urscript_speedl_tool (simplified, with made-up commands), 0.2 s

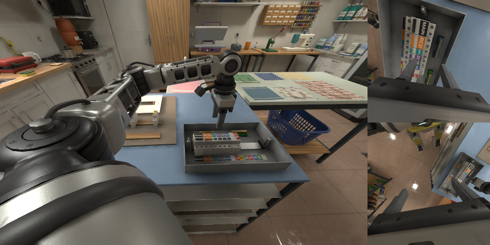R 206 -17 43, 0 100 0, -67 0 74, 110. L 132 298 383, 1 100 1, -4 -1 100, 57. Base. Head 48 39. Camera 426, 0 63 78, 100 0 0

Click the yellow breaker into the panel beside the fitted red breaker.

right: speedl(in_tool([0.000, 0.000, 0.000, 0.00, 0.00, 0.00]), a=5)
right: rq_move(0)
left: speedl(in_tool([0.204, 0.103, -0.014, 0.00, 0.00, 0.00]), a=5)
left: rq_move(121)
set_base([0.000, 0.000, 0.00])
set_head([0.00, 0.00])
